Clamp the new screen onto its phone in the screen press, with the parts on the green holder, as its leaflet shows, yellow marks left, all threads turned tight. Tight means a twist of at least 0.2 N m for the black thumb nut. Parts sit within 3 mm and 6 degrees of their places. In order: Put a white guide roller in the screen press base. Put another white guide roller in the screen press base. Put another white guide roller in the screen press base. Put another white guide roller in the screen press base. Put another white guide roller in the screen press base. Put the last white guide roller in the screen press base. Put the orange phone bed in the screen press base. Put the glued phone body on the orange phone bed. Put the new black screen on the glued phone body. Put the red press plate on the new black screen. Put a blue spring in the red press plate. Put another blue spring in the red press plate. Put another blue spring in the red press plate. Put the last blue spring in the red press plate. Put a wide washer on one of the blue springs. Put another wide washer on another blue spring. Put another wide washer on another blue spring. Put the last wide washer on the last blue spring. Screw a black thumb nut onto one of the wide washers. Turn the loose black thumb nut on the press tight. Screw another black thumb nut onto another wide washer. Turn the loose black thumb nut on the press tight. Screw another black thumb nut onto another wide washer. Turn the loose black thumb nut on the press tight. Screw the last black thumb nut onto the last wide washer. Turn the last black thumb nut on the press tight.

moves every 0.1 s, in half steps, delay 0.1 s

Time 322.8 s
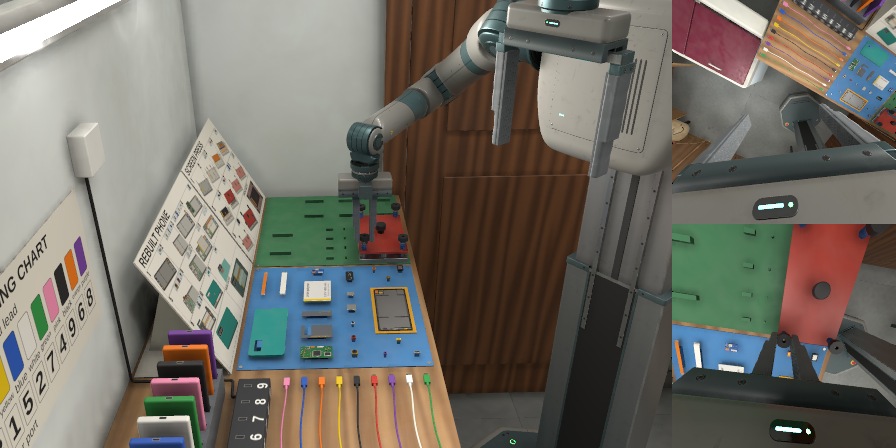C527 R511699608500600500600500492025e568618670 L559576436500600500438500579128e629524389

R502500502500632500500e565600432
R504500501500632500500
R504500501500634502500
R504500501500634502500e548592405
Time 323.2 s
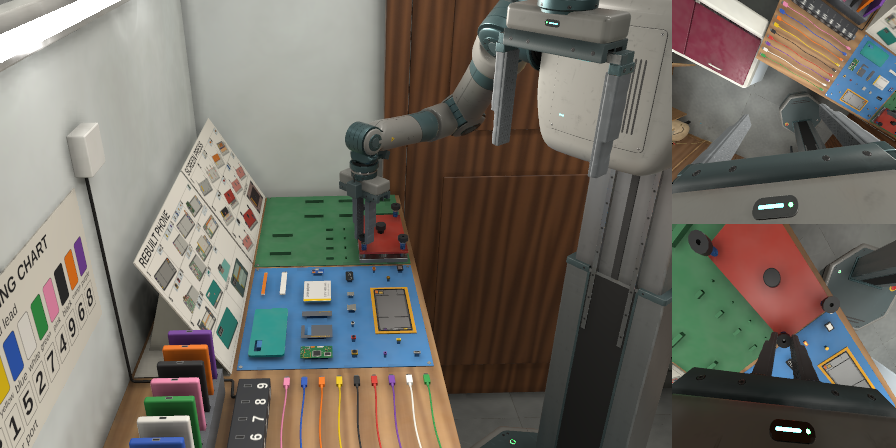C527 R511699608501600500561500421025e579635659 L559576436500600500438500579128e629524389

R504500501500634500500
R504500501500632500500e528568414
R504500501500628500500e516540443
R504500501500624500500e507522468
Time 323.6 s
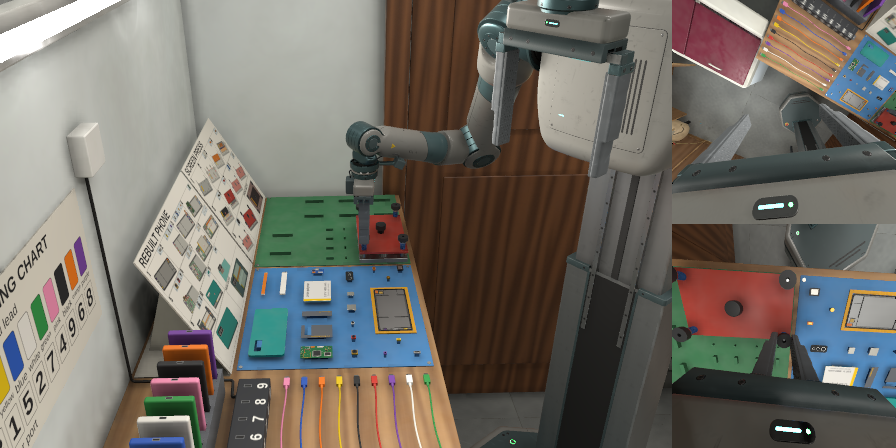C527 R511699608500600500482500402025e587650642 L559576436500600500438500579128e629524389

R504500501500622500500e502508489
R504500501500620500500e499504496
R504500499500620500500e499504494
R504500499500620500500e499502496
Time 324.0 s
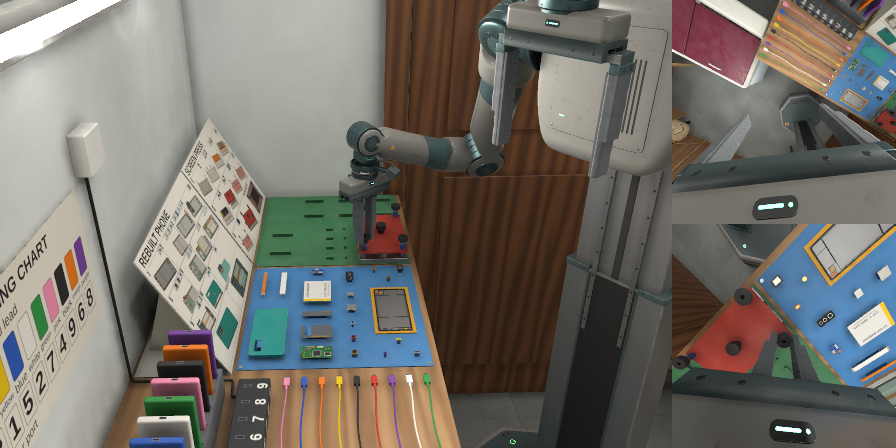C527 R511699608500600500419500442025e588653639 L559576436500600500438500579128e629524389

R504500499500622500500e498500498
R504500499500620500500e498500500
R504500499500590500500e499504496
R504500499500550500500
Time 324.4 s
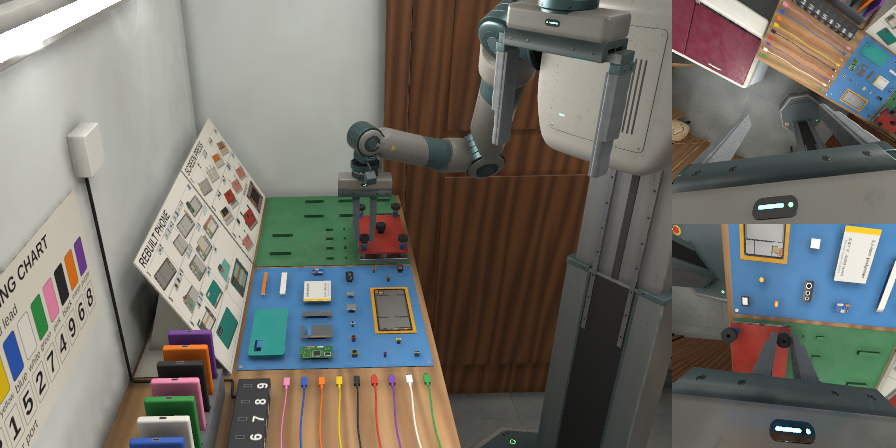C527 R511699608500600500401500513025e588653638 L559576436500600500438500579128e629524389

hold
hold
hold
R502500500500452500510
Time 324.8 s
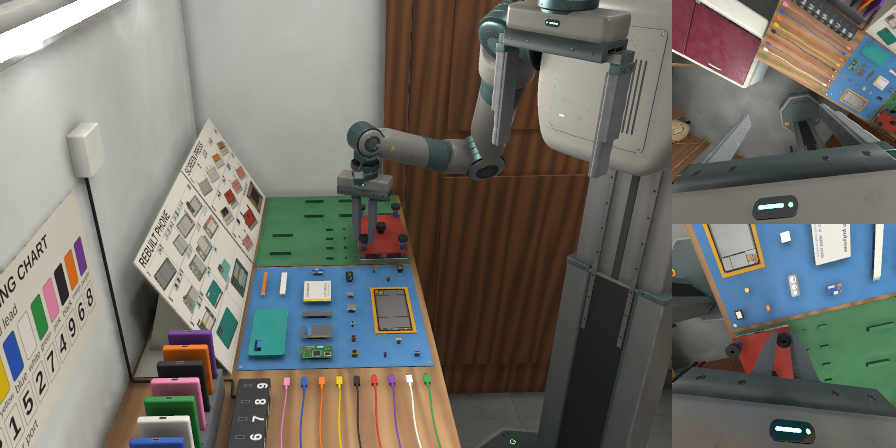C527 R511699608500600500406500535025e588654637 L559576436500600500438500579128e629524389

R502500500500406500500
R502500502500374500500
R502498502498366500500
R502498502498364500500
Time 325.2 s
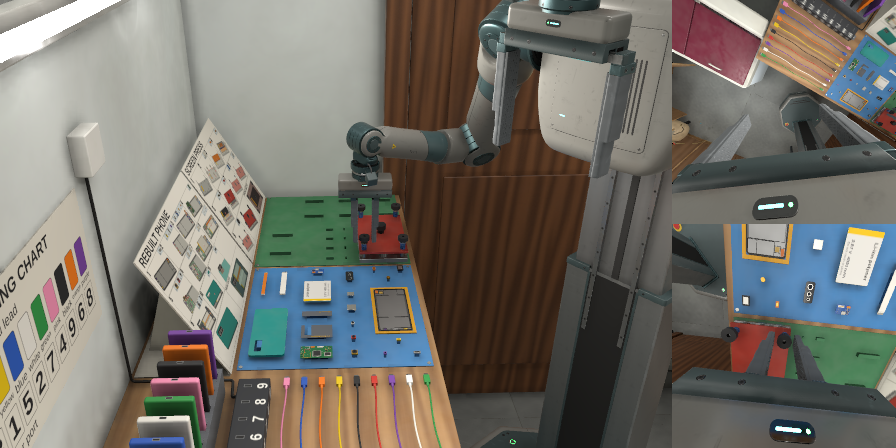C527 R512699608500600501400500492035e585646648 L559576436500600500438500579128e629524389

R502498500498364500500
R502498500498364500500
R502496500498366498500
R504496499500366498500
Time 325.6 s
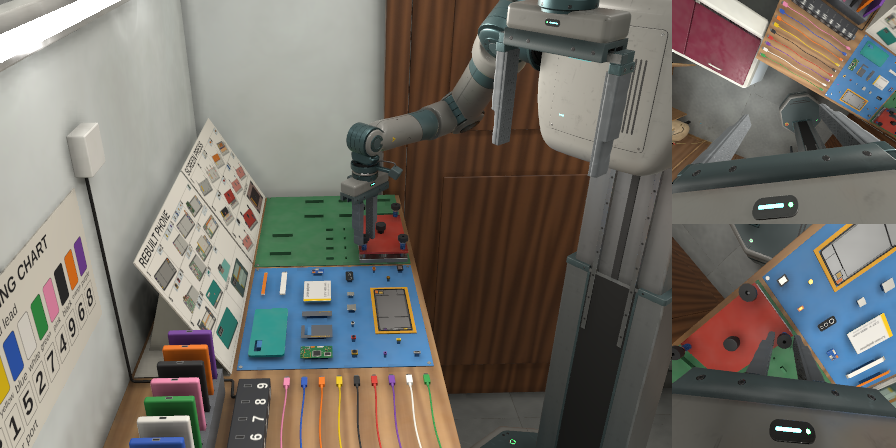C527 R511699608500600500440500420035e576630664 L559576436500600500438500579128e629524389

R504496499500368500500
R504498499498368500500
R504498499498368500500e420400528
R502498500498366500500
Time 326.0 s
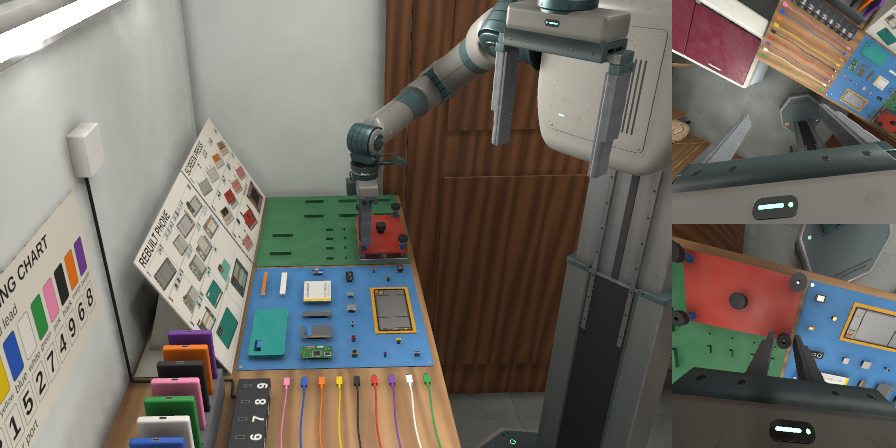C527 R512699608500600501519501402035e563612673 L559576436500600500438500579128e629524389

R502498500500366500500
R504498499500366498500
R502496500500368498500e410410492
R504496499500368500500e410410484
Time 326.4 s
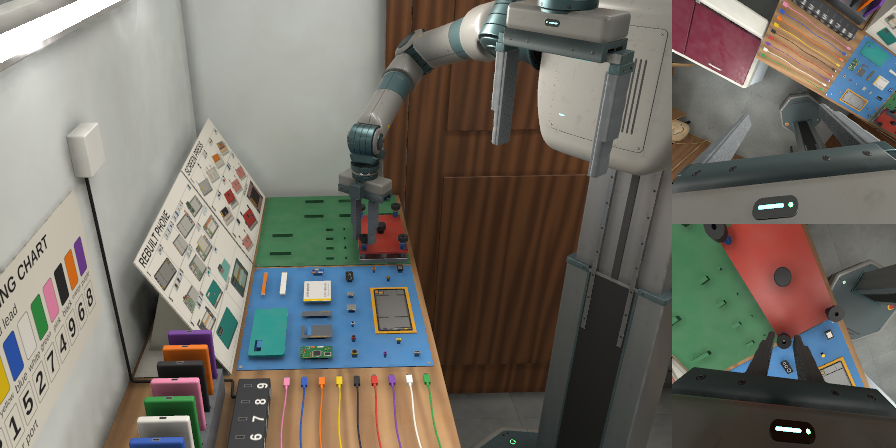C527 R511699608500600501586500448035e548595675 L559576436500600500438500579128e629524389

R502498500498368500500
R504498499500370500500e447452483
R504498499500374498500e478482493
R504496499500378500500e498498500
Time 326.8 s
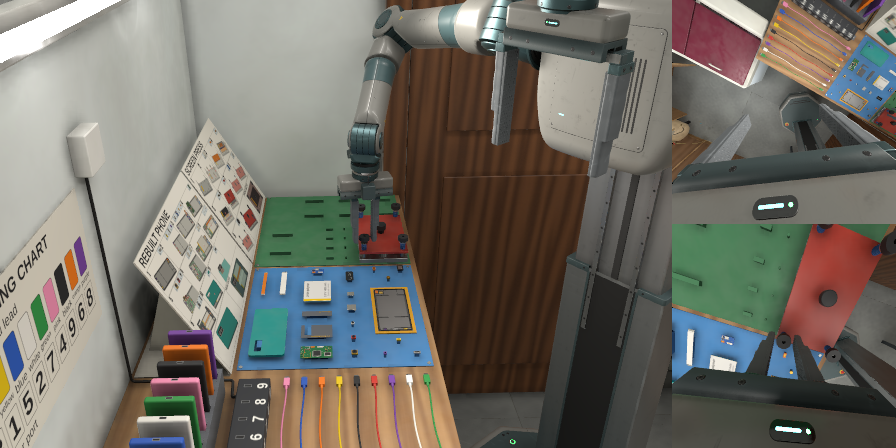C527 R511699608500600500596500528035e534581673 L559576436500600500438500579128e629524389

R502496502500380500500e498500498
R502498502500380500500e495500497
R502498502500378500500e498500498
R502498500500396500500e493498495
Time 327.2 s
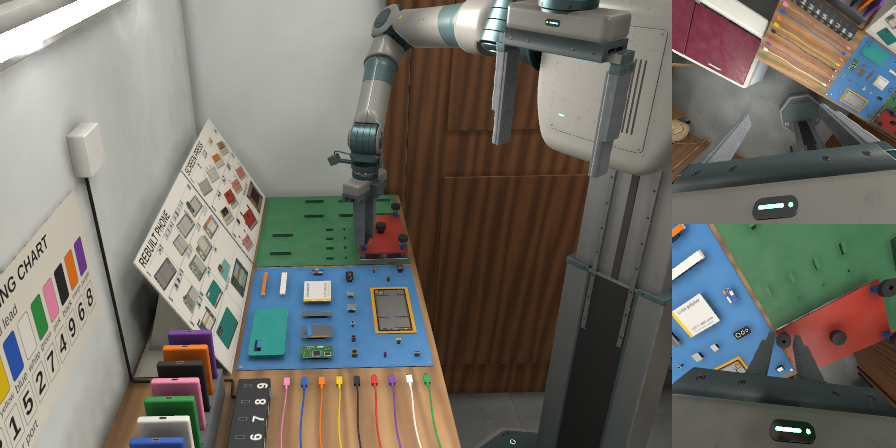C527 R511699608500600500550500586035e534581673 L559576436500600500438500579128e629524389

R504498499500436500500
R502498500500494500487
R502498502500560500500
R502498502500606500500
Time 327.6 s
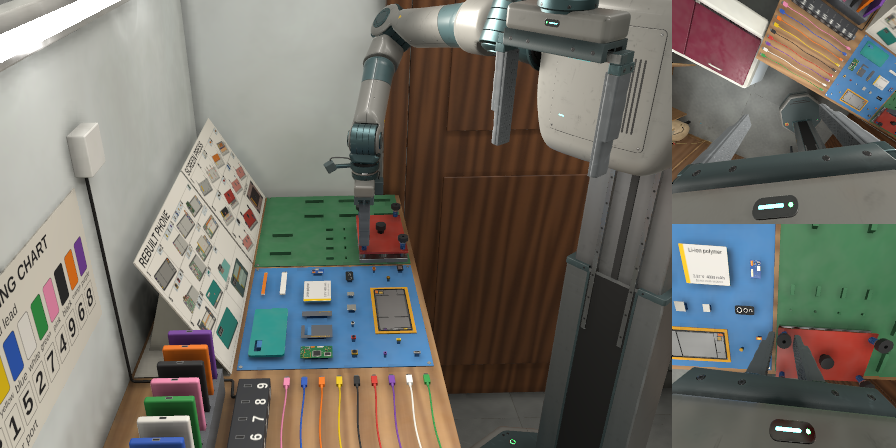C527 R511699608500600500509500600033e534581673 L559576436500600500438500579128e629524389

R504498501500628500500
R504498501500632502500
R504498501500632502495
R504498499500634500500
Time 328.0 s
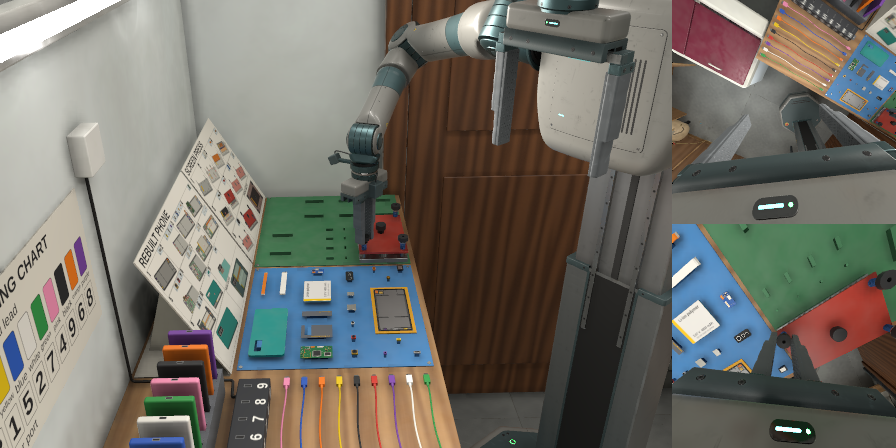C527 R511699608500600500572500570026e548594676 L559576436500600500438500579128e629524389

R504498499500634500500
R502498500500634500500
R502500500500632500500
R502500500500634502500
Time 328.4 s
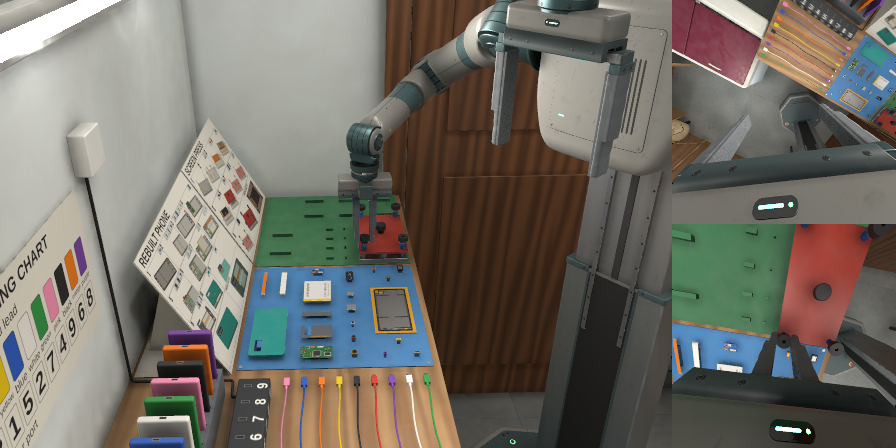C527 R511699608501600501600500494025e563612673 L559576436500600500438500579128e629524389

R502500500500634502500
R502500500500634502500
R502500500500634502500
R502500500500634502500
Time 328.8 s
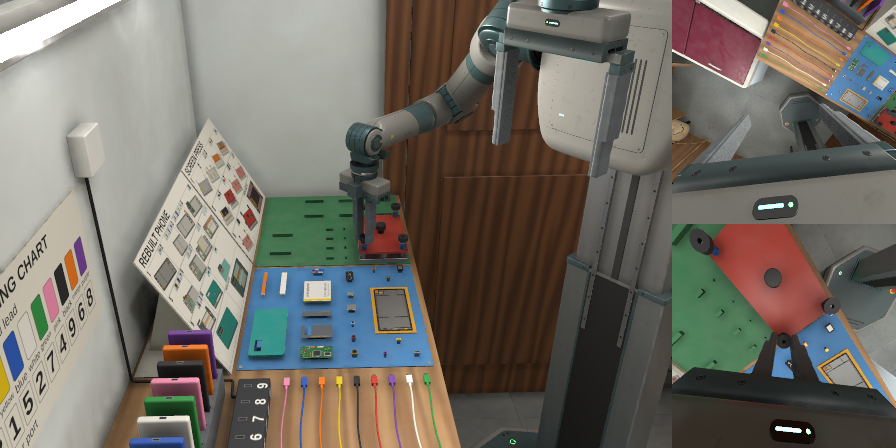C527 R511699608501600500562500422025e575629664 L559576436500600500438500579128e629524389

R502500500498632502500e555594409
R502500502498630502500
R502500502500628500500
R502500502500624500500e525562419
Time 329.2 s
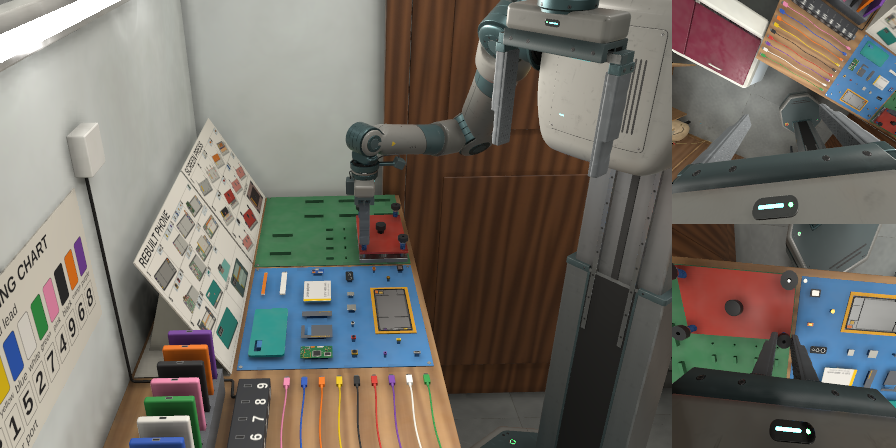C527 R511699608500600500485500401025e585645649 L559576436500600500438500579128e629524389

R502500502500622500500e513536450
R502500502500622500500e504514481
R502500502500622500500e500506492
R502500502500622500500e499504494
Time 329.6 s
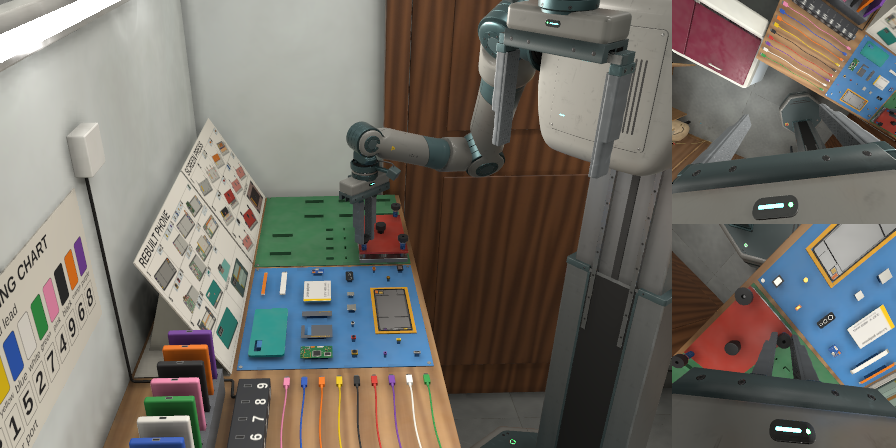C527 R511699608500600500420500440025e588653638 L559576436500600500438500579128e629524389

R502500502500620500500e499502496
R502500502500620500500e499504494
R502500502500624500500e504524462
R502500502500628500500
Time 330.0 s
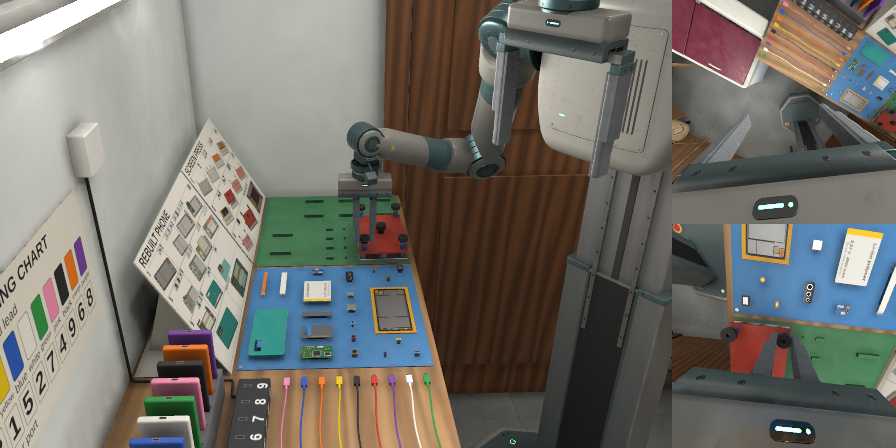C527 R511699608500600500401500511025e588654637 L559576436500600500438500579128e629524389

R504500501500604500500
R504500501500560500500
hold
hold
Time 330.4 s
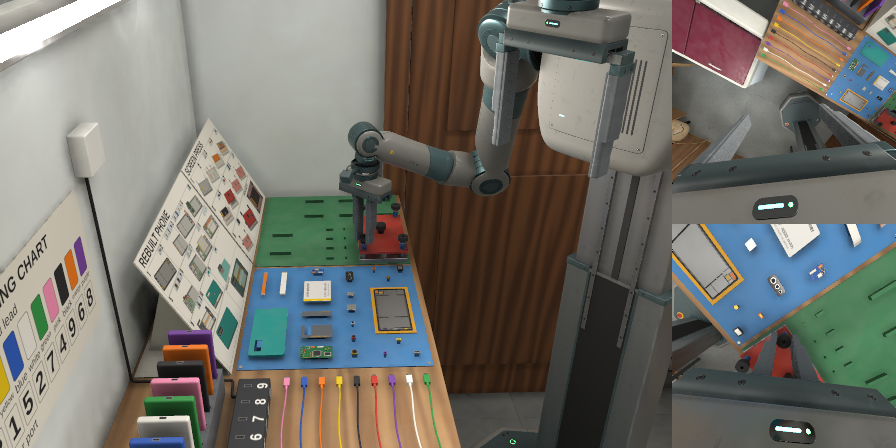C527 R511699608499600500427500568025e590661625 L559576436500600500438500579128e629524389

hold
R502500502500492498510e495492515
R502500502500454500500e488460574
R500498502500412500500
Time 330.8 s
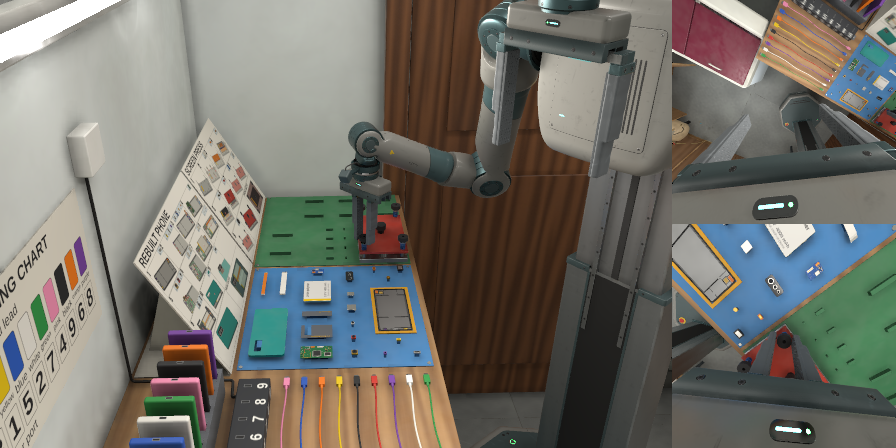C527 R512699608500600500428500569035e590660625 L559576436500600500438500579128e629524389

R502498502500382500500
R502498500498370500500
R502498500498366500500
R502498500498364500500
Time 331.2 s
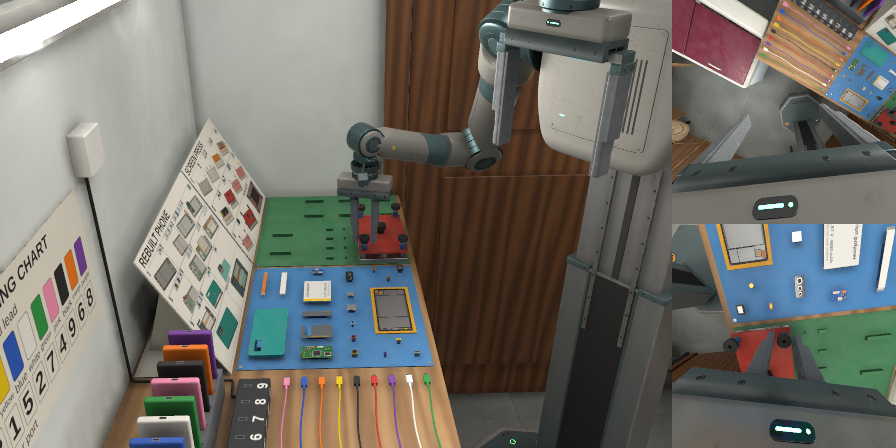C527 R512699608500600501401500514035e586649645 L559576436500600500438500579128e629524389

R502496500498364500500e443402591
R502496500498366500500
R504498499498370500500
R504498499498374500500e444422550
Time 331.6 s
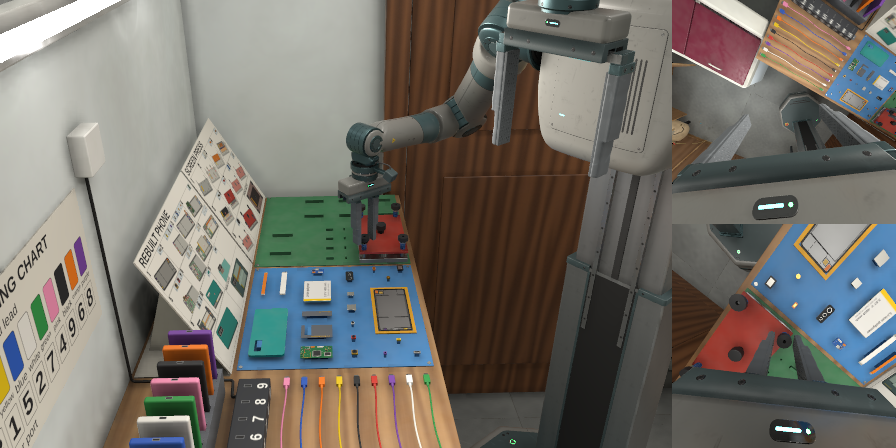C527 R511699608500600500423500436035e577632662 L559576436500600500438500579128e629524389

R504498499500374500500
R502496498500372500500
R502496500500368500500
R502498500500366498500
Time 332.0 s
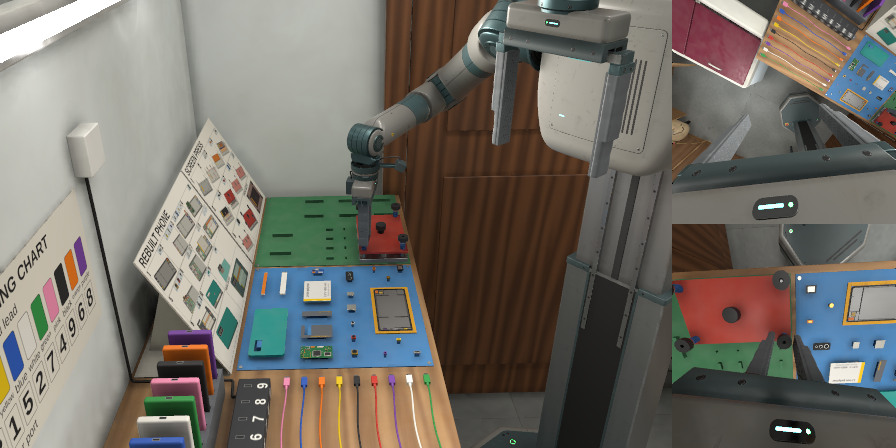C527 R511699608500600501492501400035e567617671 L559576436500600500438500579128e629524389

R502498500498366498500
R502498500498368498500
R504498501498368500500e414404501
R504496501500368500500
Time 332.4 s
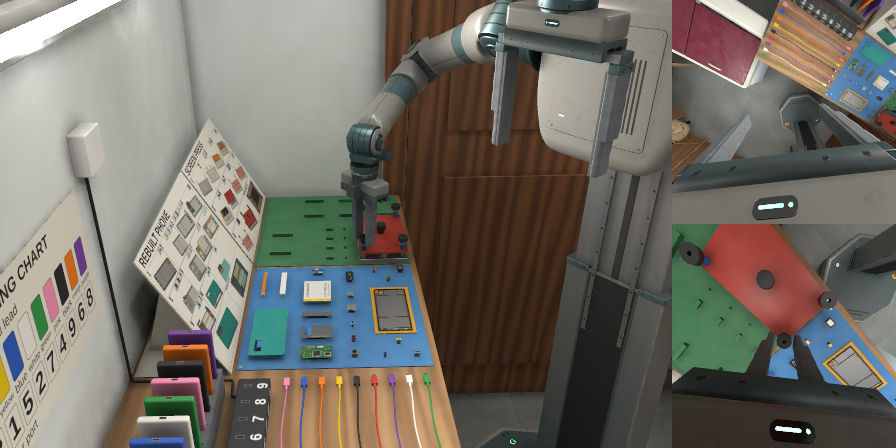C527 R511699608500600500569500427035e552600675 L559576436500600500438500579128e629524389

R504496499500366500500
R502496498500366500500
R504498499500370500500e443448482
R504498499500374500500e473476492
